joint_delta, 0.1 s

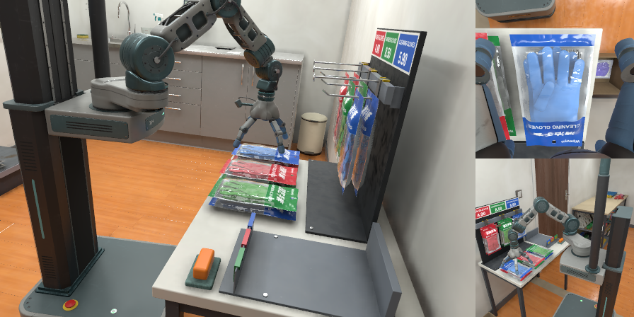R joints 35 -77 47 94 0 40 3, 513 192 74, 0 0 -100, 77 64 0, 160, tips 0 -111 146, 112 0 145, 0 112 145, -111 0 145. Torso joints 574. Base. Camera 525 -979 489, -8 92 -38, 99 11 7

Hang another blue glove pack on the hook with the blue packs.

R497505516496500489493500i500500500m500500500r500500500 B500500500
